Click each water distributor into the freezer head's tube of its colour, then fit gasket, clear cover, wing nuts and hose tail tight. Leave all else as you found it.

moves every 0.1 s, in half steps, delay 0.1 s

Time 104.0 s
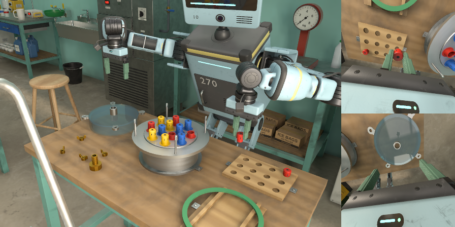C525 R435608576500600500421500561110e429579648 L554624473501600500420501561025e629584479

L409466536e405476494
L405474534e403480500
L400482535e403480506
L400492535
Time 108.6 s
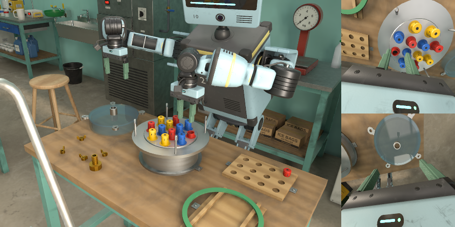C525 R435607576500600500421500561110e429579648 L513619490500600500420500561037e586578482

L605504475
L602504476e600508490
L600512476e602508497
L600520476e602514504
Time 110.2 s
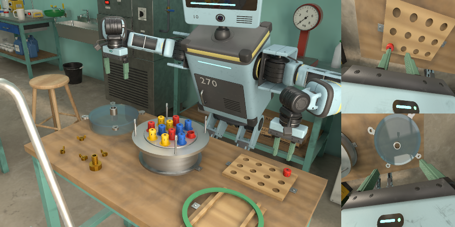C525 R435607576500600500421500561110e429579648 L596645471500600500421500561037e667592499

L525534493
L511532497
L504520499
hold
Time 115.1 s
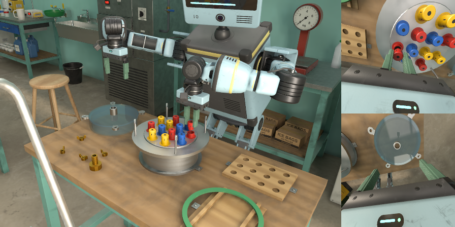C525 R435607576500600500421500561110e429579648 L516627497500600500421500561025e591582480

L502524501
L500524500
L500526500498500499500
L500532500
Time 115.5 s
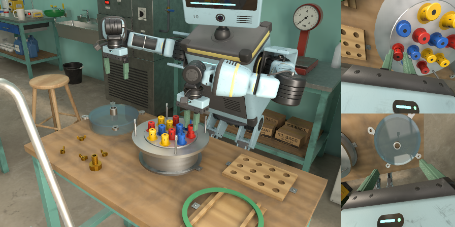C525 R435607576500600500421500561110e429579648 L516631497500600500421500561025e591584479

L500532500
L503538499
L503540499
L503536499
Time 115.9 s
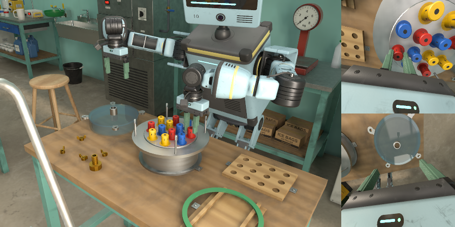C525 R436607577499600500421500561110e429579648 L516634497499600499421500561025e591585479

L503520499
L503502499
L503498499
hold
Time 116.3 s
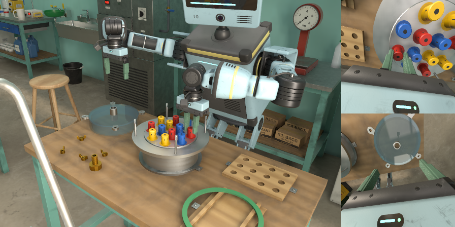C525 R435608576500600500421500561110e429579648 L516634497499600499421500561025e591585479

hold
hold
L502498501501500498512
hold
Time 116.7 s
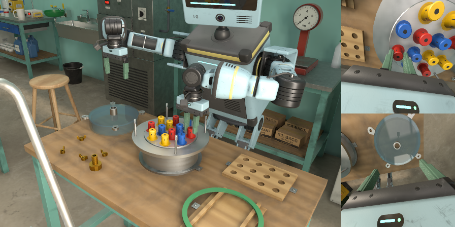C525 R435607576500600500421500561110e429579648 L516634497499600499421500561025e591585479

L500498500
hold
hold
hold
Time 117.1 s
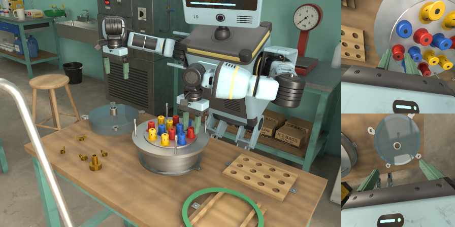C525 R435607576500600500421500561110e429579648 L516633497500600499421501561037e591585479

L500480500
L500456500
L500436500
L501428498500498500497e500458506
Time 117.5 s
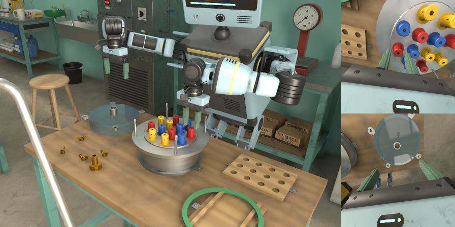C525 R435607576500600500421500561110e429579648 L516627496500600499421501561037e591583480

L508430488500484500500
L517444474500470500500
L532470454503462499500
L541490440503462499500
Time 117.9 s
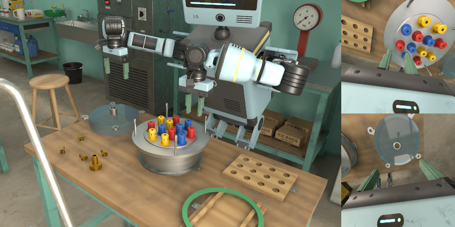C525 R435607576500600500421500561110e429579648 L519614493500600499413500549034e593575481

L545500433500462500500
L545502433498462499500
L547502433500462500500
L545502433500462500500
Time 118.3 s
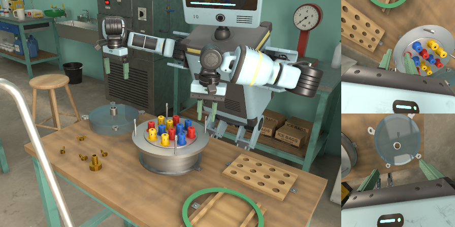C525 R435607576500600500421500561110e429579648 L528613478500600500402500522034e602576479

L545504433500462500500e541502496
L544508434501464498500e536500499
L544516436500464500500
L541526438498462499500
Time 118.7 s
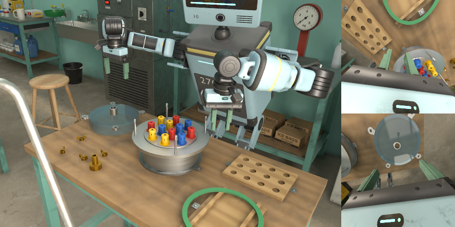C525 R435607576500600500421500561110e429579648 L538614464500600501400500494034e611577478

L540538441498462499500
L536546447500462500500
L532556452500462500500
L529560455500464500500
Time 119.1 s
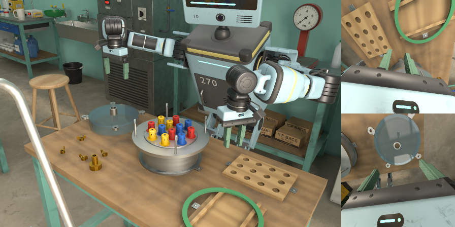C525 R435607576500600500421500561110e429579648 L547623452500600501406500465034e618581478

L531562457500464500500
L528562461500462500500
L521568469500462500500
L514570477500462500500
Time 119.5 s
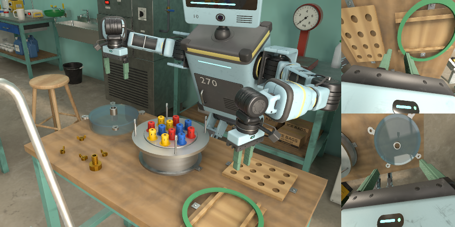C525 R435607576500600500421500561110e429579648 L553637443500600501420501441034e621587478

L508562488498462499500e504518499
L503544497500466500500e506510502
L500522500500478500500
L500506500
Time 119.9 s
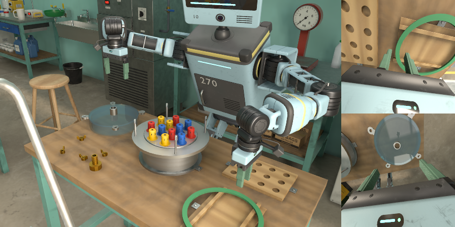C525 R435607576500600500421500561110e429579648 L554648441500600501438501422034e622591478

hold
hold
hold
L497516503
L496536505497500501500
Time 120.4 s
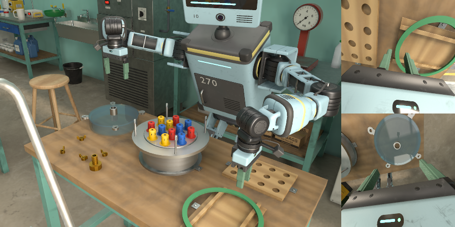C525 R435607576500600500421500561110e429579648 L554649441500600501439501421034e622591478

L496548505
L497548501
L498538499
L500526500
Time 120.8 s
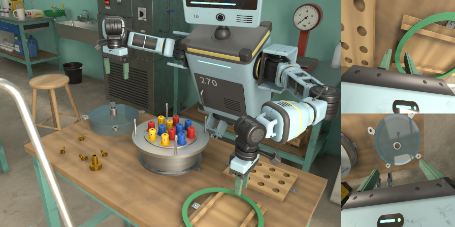C525 R435607576500600500421500561110e429579648 L553658442500600500439499421034e622595478

L500512500
hold
L500502500
L500502500500500500466
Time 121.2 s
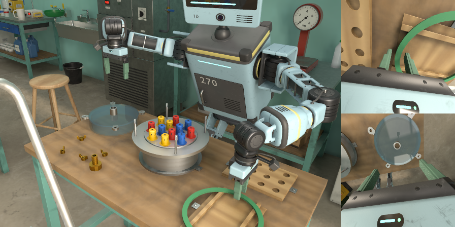C525 R435607576500600500421500561110e429579648 L553661442500600499439499421034e622596478

L500500500
hold
hold
hold
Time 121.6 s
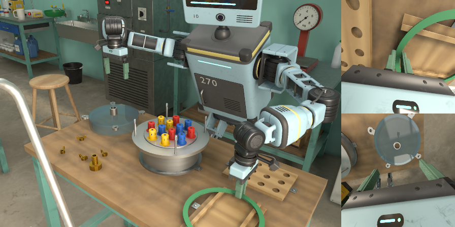C525 R435607576500600500421500561110e429579648 L553661442500600499439499421015e622596478

hold
L499478502
L499454504
L495426509
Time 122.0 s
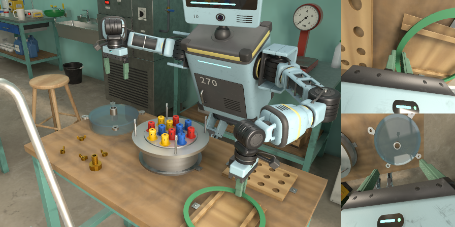C525 R435607576500600500421500561110e429579648 L553658442500600500439500421014e622596478

L493408517
L488396523
L489396528e497454501
L486396531e493452502
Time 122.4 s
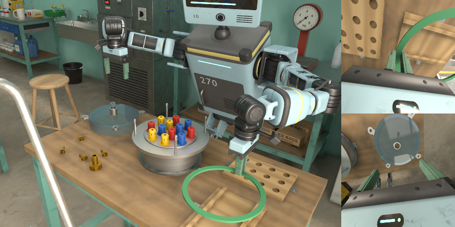C525 R435607576500600500421500561110e429579648 L551639446500600499439499421014e622589478

L482402536e491458503
L473420557502502501500e489468503
L465444575e483472501
L458472590
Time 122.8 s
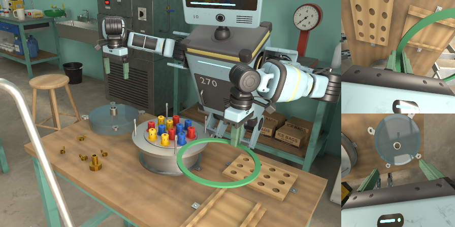C525 R435608576500600500421500561110e429579648 L547620456500600500438500421014e620580478

L452488596
L453500598
L453500598
L453500598
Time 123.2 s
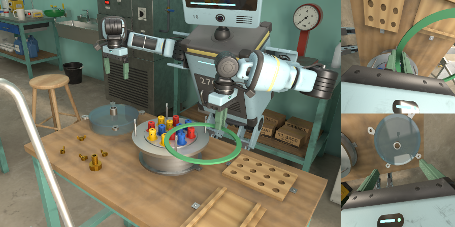C525 R435607576500600500421500561110e429579648 L537617477500600500438500421014e614577478

L453500598e452482505
L453500598e445480507
L453498598
L453500598
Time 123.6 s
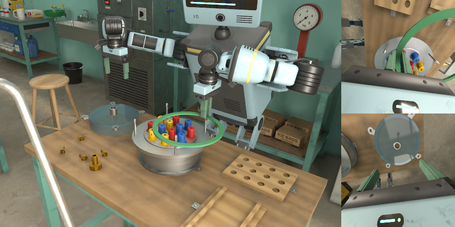C525 R435607576500600500421500561110e429579648 L527618498500600500438500421014e603574479

L454498597
L459500588
L465500575
L475502553
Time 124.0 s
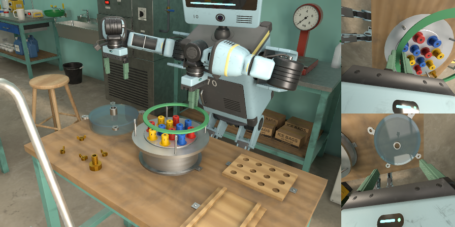C525 R435607576500600500421500561110e429579648 L518618518500600500438500421014e588572482

L486506531
L494504513
L499502504
hold
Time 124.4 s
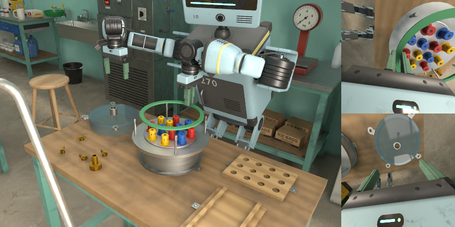C525 R435607576500600500421500561110e429579648 L515618524500600500438500421014e581571485

hold
hold
L498514499
L496532499
L496550499e497518497
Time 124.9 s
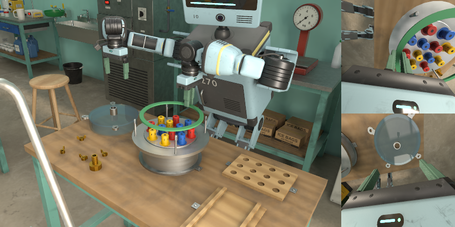C525 R435607576500600500421500561110e429579648 L514621524499600500438500421014e581572485

L498560499
L500558500
L502548501
L500534500
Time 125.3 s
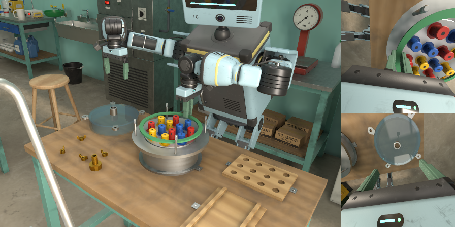C525 R435607576500600500421500561110e429579648 L514633524500600500438500421014e581577484

L500524500
L500518500
L500516500
L500510500
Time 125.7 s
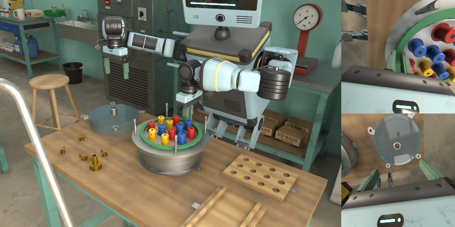C525 R435607576500600500421500561110e429579648 L514638524500600500438500421014e580581483

L500504500500500500511
hold
hold
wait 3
R489518494500514500460 L500478500
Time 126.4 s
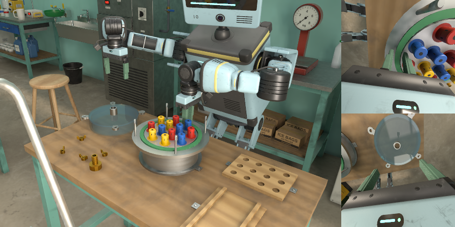C525 R435607576500600500421500561110e429579648 L514639524500600500438500421025e580582483

R479540487500528500460 L500454500
R470566482501534498460 L498430499
R466584481500534500468 L500414500500496500500
R471594484500534500500 L505410497500484500500e510446509
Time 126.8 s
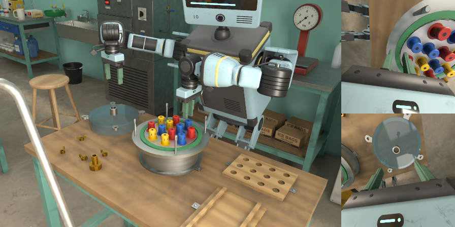C525 R431615574500600500432500574077e428582647 L514630524499600500438499421025e581577484

R482594490500532500500 L514420490500470500500
R493574496500532500500 L535446471500462500500
R498552499499532502500 L558476451501460498500
R500524500499520502500 L573490437501460498500
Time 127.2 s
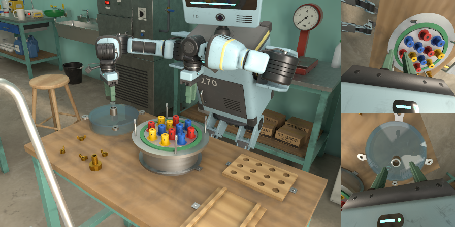C525 R427634572501600500452500588060e428588647 L518614521499600499455499411025e586568484

L579494433500462500500
L579494431500462500500e603502487
L579494431500460500500
L581496432501460498500
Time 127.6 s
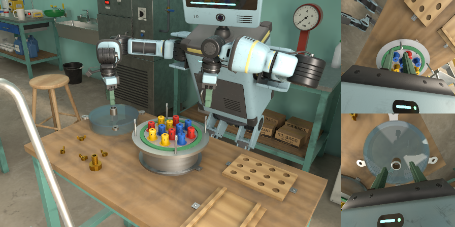C525 R427637571500600500461500592060e428589648 L534612507499600500482499402025e606569480

L581496432501462498500
L581496432501462498500
L579494431500462500500
L579494431500462500500
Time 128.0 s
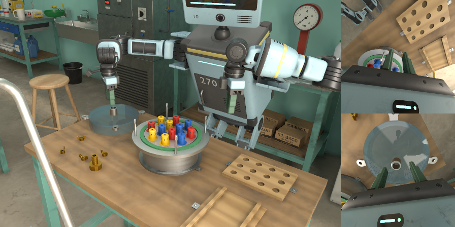C525 R427637571500600500460500592060e428589648 L552611492500600500512500401025e627572481

L581494432498460499500e575512522
L579496431499460497500
L579496431501462498500
R500502500 L579496431500462500500
